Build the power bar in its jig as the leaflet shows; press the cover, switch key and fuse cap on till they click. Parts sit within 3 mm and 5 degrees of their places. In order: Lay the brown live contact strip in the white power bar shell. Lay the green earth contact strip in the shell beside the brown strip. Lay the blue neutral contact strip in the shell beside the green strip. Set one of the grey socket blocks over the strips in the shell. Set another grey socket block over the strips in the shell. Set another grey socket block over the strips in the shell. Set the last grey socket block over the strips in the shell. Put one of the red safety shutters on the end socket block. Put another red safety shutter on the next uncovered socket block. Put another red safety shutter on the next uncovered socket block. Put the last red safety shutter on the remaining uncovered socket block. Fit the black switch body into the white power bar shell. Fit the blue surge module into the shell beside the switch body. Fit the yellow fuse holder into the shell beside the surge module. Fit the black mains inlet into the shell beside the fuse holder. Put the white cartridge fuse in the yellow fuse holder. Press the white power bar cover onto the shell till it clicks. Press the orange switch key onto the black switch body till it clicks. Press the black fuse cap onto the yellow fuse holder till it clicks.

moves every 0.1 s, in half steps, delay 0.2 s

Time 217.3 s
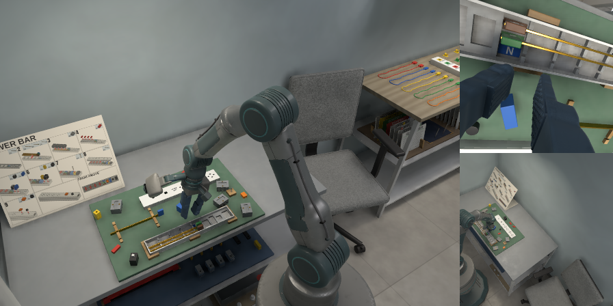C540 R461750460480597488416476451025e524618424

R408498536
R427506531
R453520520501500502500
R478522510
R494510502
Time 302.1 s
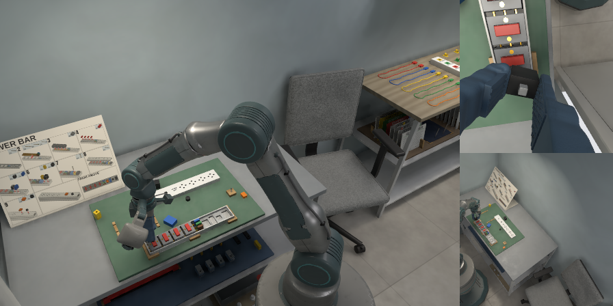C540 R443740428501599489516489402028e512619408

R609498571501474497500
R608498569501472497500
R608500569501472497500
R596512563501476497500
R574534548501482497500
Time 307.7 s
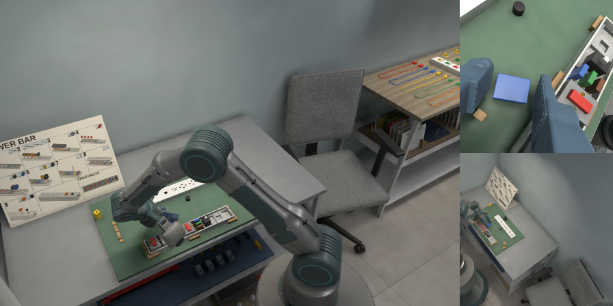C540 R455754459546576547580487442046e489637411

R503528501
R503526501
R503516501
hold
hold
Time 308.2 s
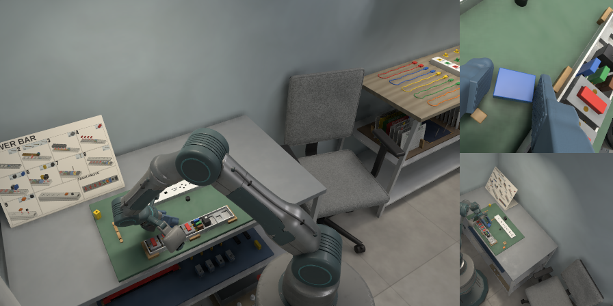C540 R455760459546575547580487441046e487640411

hold
R503498498501502502487
hold
R502498499500500500500
hold
R503484501495500503500
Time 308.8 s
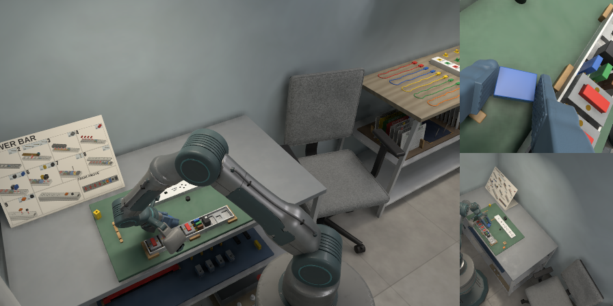C540 R455760459546576546580488441040e487641411

R504460502487500509491
R506448505475500517500
R507456507459500525500
R507472507450500529500
R506484508447500532500
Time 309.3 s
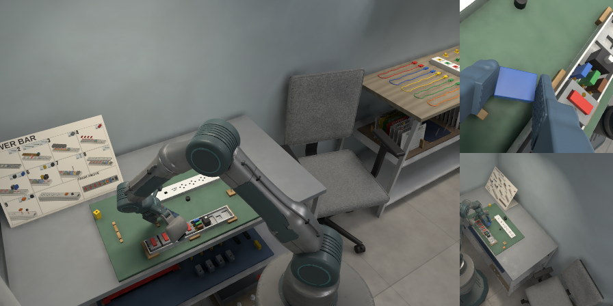C540 R456753460539585536581486443040e493634413

R505492507448500533500
R505494507448500533500
R506496505447500532500
R506498505447500532500
R506502505447500532500
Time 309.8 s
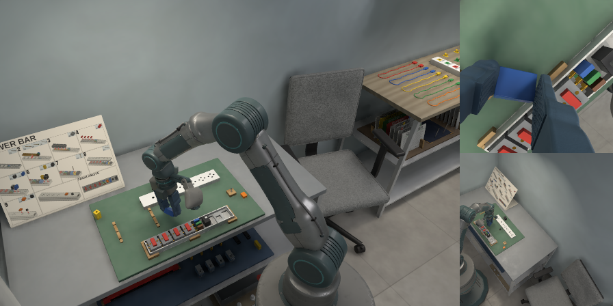C540 R456750462512599490585484450040e509626424

R506504505447500532500
R505512507447500532500
R505524507449500532500
R505534504461500524500
R506538501476500514500
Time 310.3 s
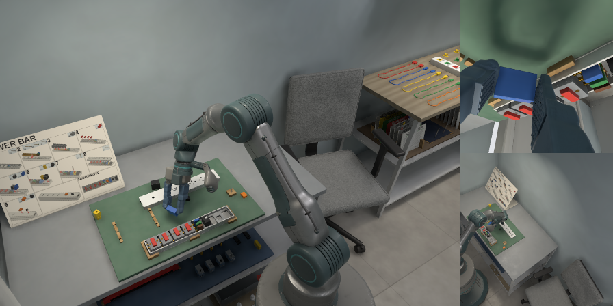C540 R457752464486582445590487458040e513634443

R503530498
R501514497498502501500
hold
R502498499
hold
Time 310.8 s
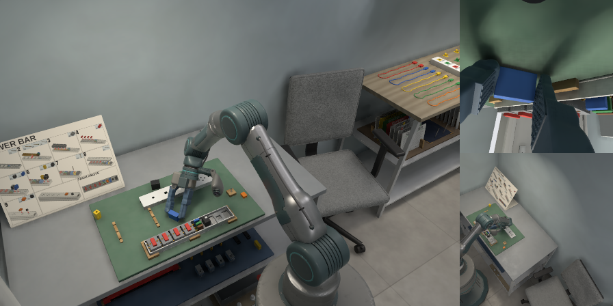C540 R457760464478571433590489459040e512646455

R502498499500498500510
R502498499500498500508
R502498499500500500500
hold
hold
hold
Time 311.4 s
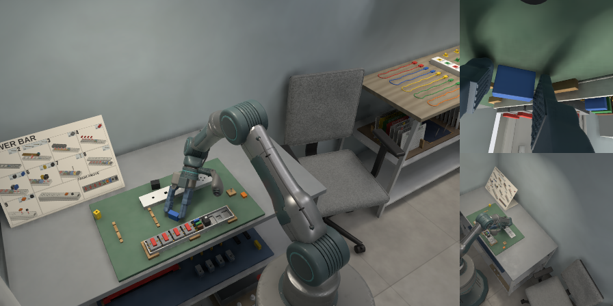C540 R458760464479571433591489459048e512646455

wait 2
R502492499
R502480499
R502466499
R502452499
R501458497
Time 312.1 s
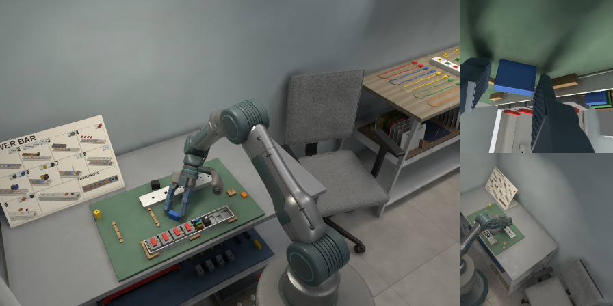C540 R458757465478571433591489459048e512645455

R501478497
hold
R502498499
hold
R502494499508500497497
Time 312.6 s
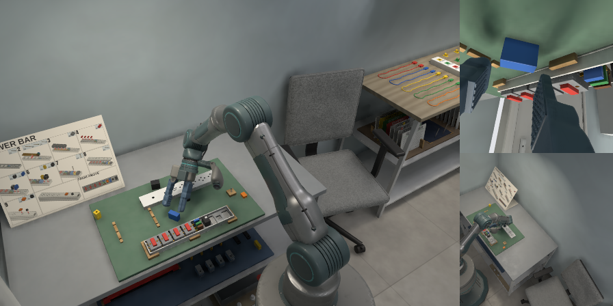C540 R457751464479571433591489459048e514641452

R501486497522500490500
R499486496540498480500
R499494496557498473500
R499502496565498470500
R499504498563498471500
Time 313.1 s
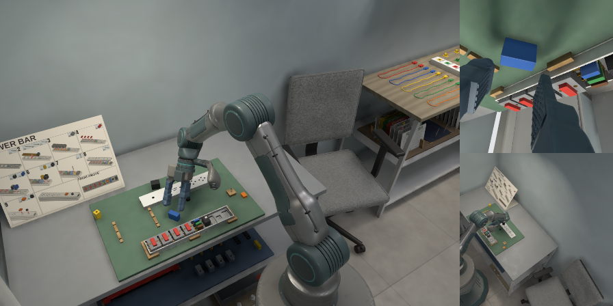C540 R458750464487585448590488457045e515635445

R498508501554498475500
R498516501539498483500
R502516499525500490500
R503508501
hold
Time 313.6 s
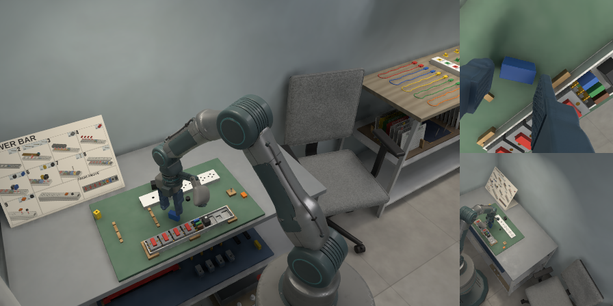C540 R457753464507599493588490454045e511626427

R503498501500498500500
hold
hold
hold
R503506501
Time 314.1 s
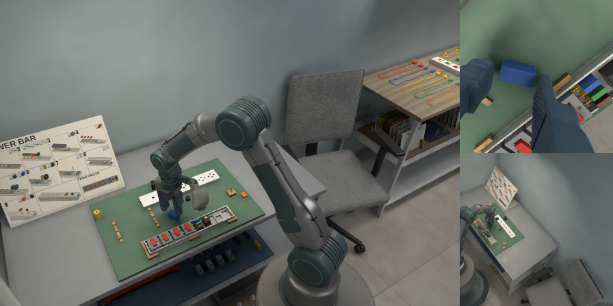C540 R457754464508600495588491454045e510626426

R503514501
R503520501
R502520499
R502514499
hold
hold
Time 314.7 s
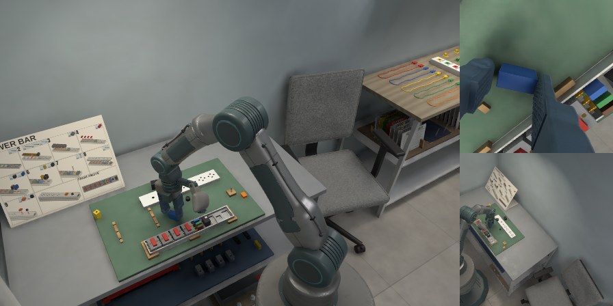C540 R457758464508600495588491454045e508628427

hold
R503496501500500500486
hold
hold
hold
hold
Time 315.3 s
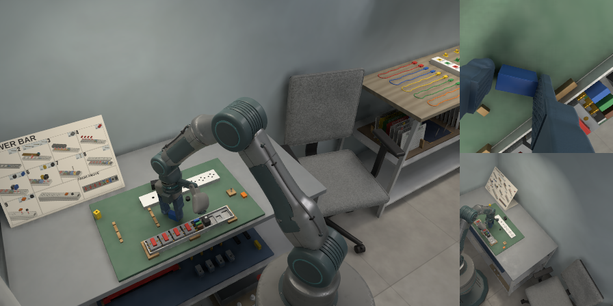C540 R457759464508600495588491454040e508628428

hold
R503480498
R506448498500502500490
R521416495500508500500
R542400493500518500500
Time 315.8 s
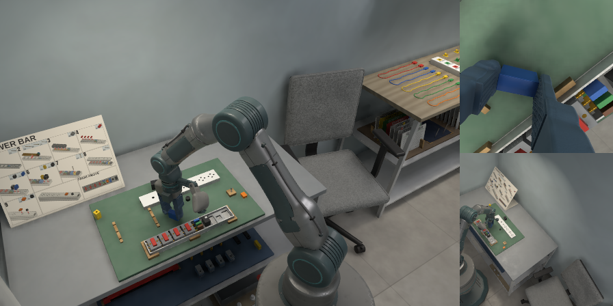C540 R457756464508600495588491454039e509628427

R567412488500530500500
R591442484499542498500
R607470480499550498500
R612488479499554498500
R597516482499544498500
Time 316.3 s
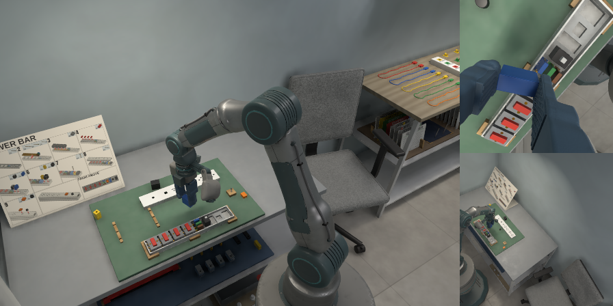C540 R473736461506600494573491432038e526615418

R563556489499528498500
R530578494499514498500
R511574498499506498500
R503550498
hold
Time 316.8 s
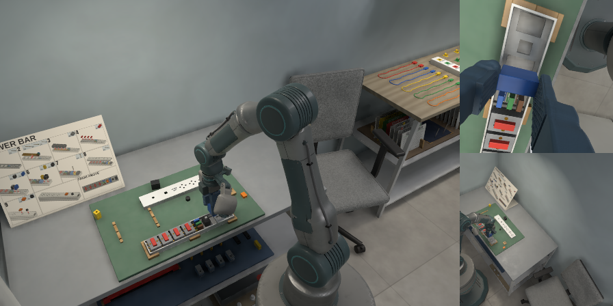C540 R490748459505599491551490414038e533613418

hold
R503496498
hold
hold
hold
R500508500
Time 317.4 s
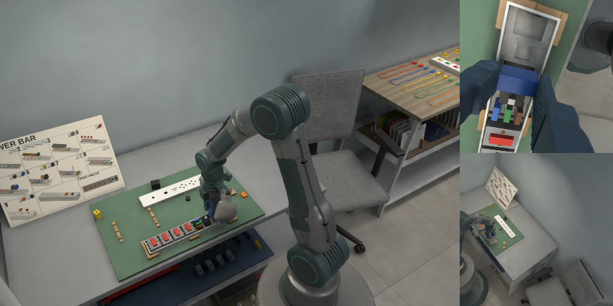C540 R491752458505599491550490414038e530615421

R500516500
R500518500
R501516497
R501514497
R502512499
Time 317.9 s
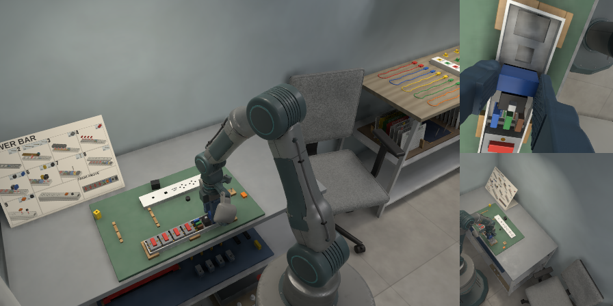C540 R490756459505599491550490414038e528616423

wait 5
R502500499500500500510
R502500499500500500503
hold
hold
hold
hold
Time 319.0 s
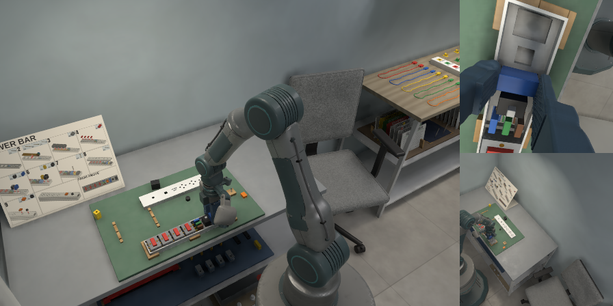C540 R490758459505599491550490414038e527617424

R500484500
R497454499500502500500
R483434500500514500500
R455432502500534500500
R427452506500552500500
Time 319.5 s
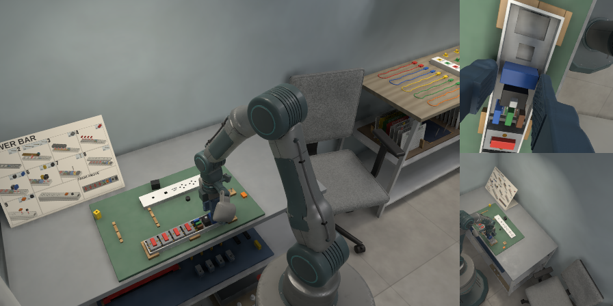C540 R490752459505599491549490413042e529615422

R411476508498562501500
R406492508498566501500
R406496508498568501500
R406498508498568501500
R406498508499568503500
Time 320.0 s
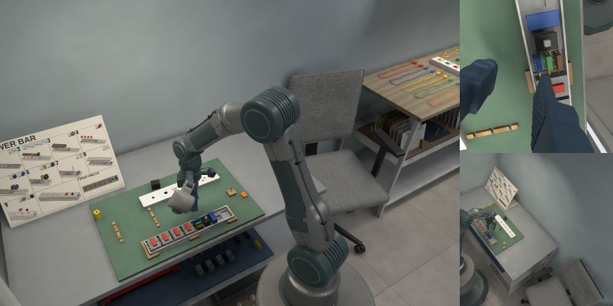C540 R469744460501599489499489401042e525616421

R406500508499568503500
R406498508499568503500
R405498509501568504500
R405498509501568504500
R407498510501568504500
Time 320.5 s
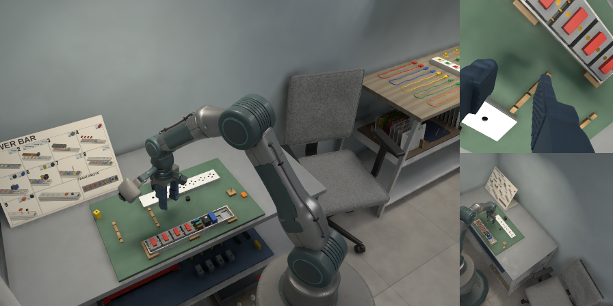C540 R443744463494599490441488420042e512624424

R409498512499568503500
R407498510501566504500
R406498511501566504500
R407496510501568504500
R409496512501568504500
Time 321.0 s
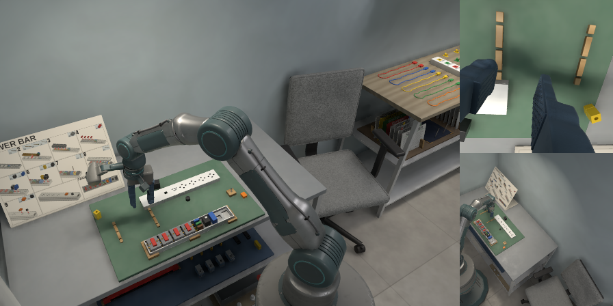C540 R417744465488599495405488470042e500634426

R409498512501568504500
R409498512502568503500
R413506511502564503500
R422520510503560505500
R442534508502546503500
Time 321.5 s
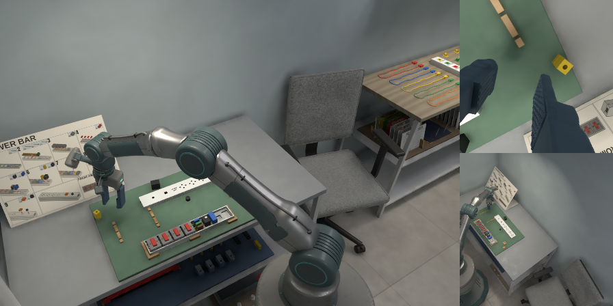C540 R392744468487599504406487532042e485650427

R466544504501526502500
R487536502501512502500
R500516500
hold
hold
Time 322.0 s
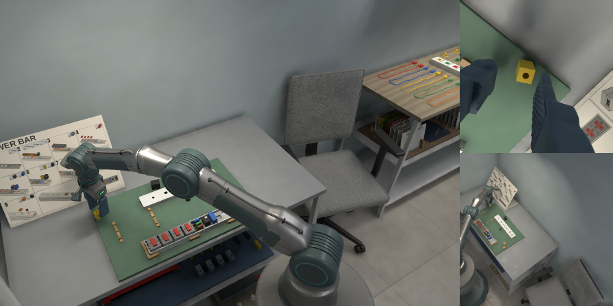C540 R381754469488599508420486558042e474669427

R502498499
hold
hold
hold
hold
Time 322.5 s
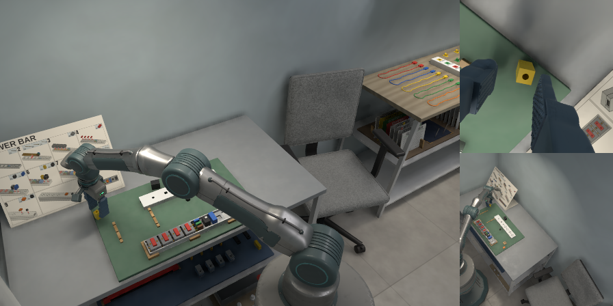C540 R381754469488599509419485557042e474668427

hold
R504496499
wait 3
R504502499500500500481
R506508498
R504514499
R504516499
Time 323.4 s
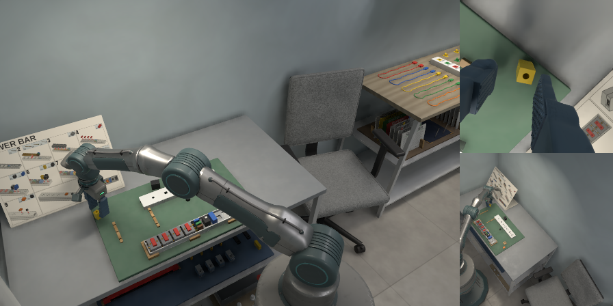C540 R381754469488599509419485557039e475668427

R504516499
R503512501
R503506501
hold
R503496498
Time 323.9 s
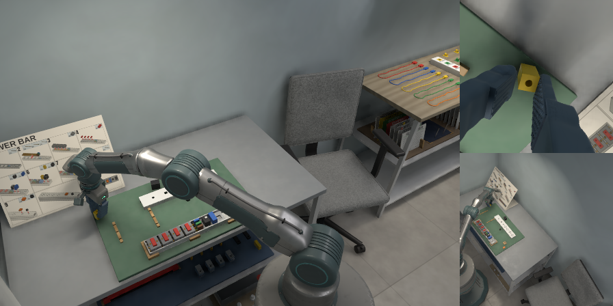C540 R381758469488599509419485557023e474670428

hold
hold
hold
R504496499501500502487
hold
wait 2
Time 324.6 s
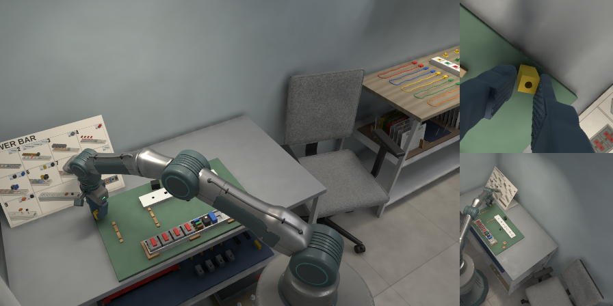C540 R381759469488599509419485557022e474669427

R504480499
R509452499498502501500
R523424499
R548410499500504500500
R574414498500508500500
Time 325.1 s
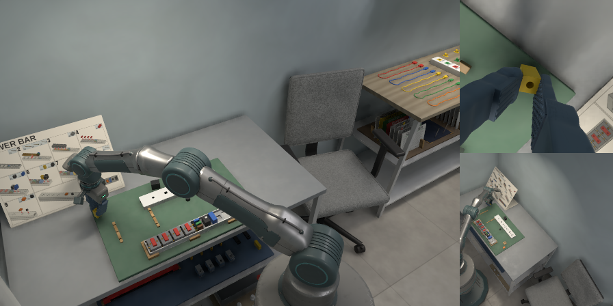C540 R382755469487599509420484558017e475667427

R598434498500510500500
R614458500500512500500
R620478498499512498500
R623490498501514497500
R623496498502514499500
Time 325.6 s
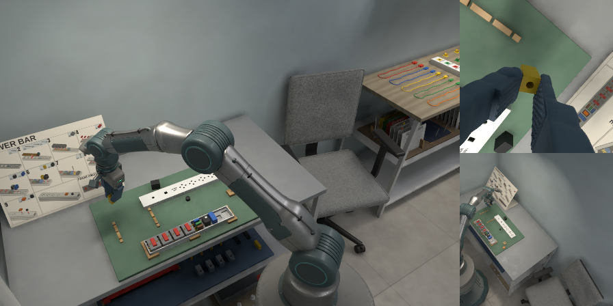C540 R402737469486599510425483563017e492640424

R624496497502512499500
R624496497500512500500
R623498498499514498500
R623498498499514498500
R623498498501512497500
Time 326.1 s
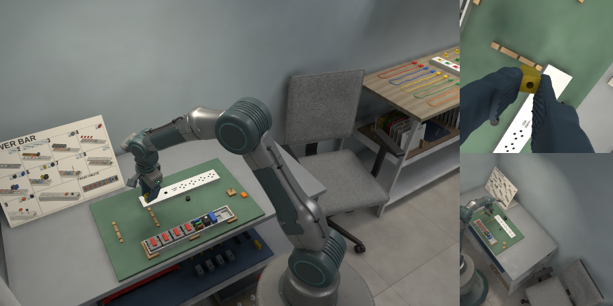C540 R434735469487598513433482572017e512622419

R625498499502512499500
R625498499502514499500
R624498500502514499500
R623498498501514497500
R623498498499512498500
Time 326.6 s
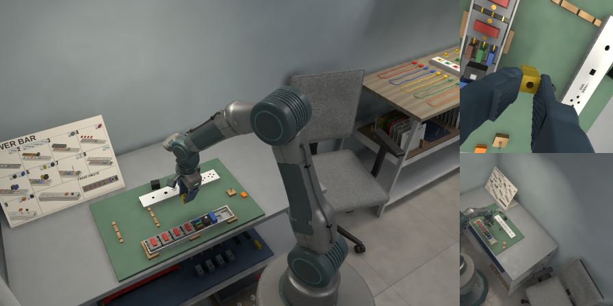C540 R467736469488598515442481579017e532612413

R599520500500510500500
R556558500502506499500
R520578501
R503572501
R502546499
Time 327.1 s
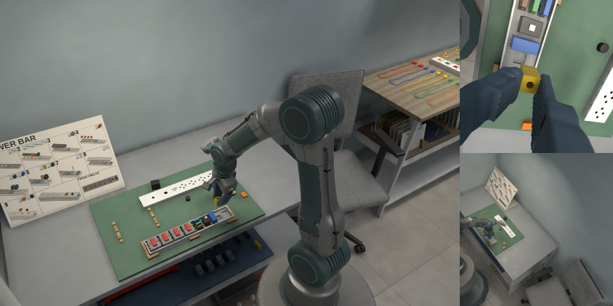C540 R493741469489598516450480585017e543608410

R502518496
hold
hold
hold
hold
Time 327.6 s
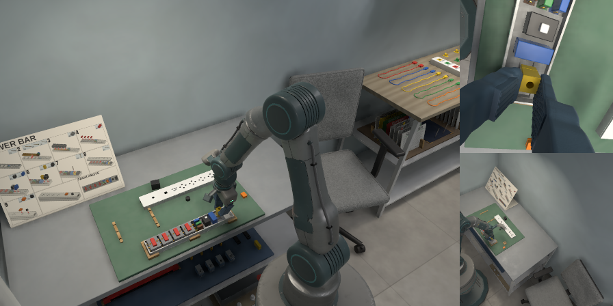C540 R494752469490598516450481585017e537611417

hold
hold
hold
R499498498
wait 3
R502508499
